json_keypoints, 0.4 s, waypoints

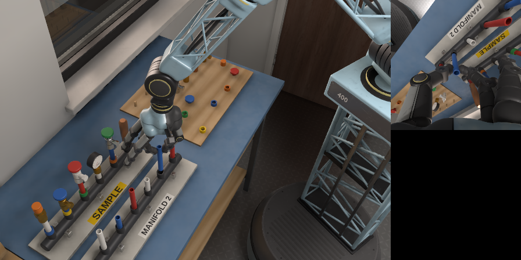R 648 -301 198, 7 -3 -100, 94 -34 8, 8, tips 0 -16 175, 30 101 174, 0 15 177, -30 99 175. Base. Camera 1024 362 1154, -40 -52 -75, -81 59 2
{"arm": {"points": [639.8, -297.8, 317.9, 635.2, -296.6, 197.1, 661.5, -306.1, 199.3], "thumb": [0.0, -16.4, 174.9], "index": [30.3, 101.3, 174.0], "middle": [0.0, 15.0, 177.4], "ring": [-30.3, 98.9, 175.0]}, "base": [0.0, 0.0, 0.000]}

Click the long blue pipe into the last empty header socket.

{"arm": {"points": [639.9, -297.5, 309.0, 639.0, -297.7, 188.6, 657.8, -304.5, 190.1], "thumb": [0.0, 10.5, 160.9], "index": [30.3, 100.9, 174.2], "middle": [0.0, -27.1, 151.9], "ring": [-30.3, 98.5, 175.1]}}
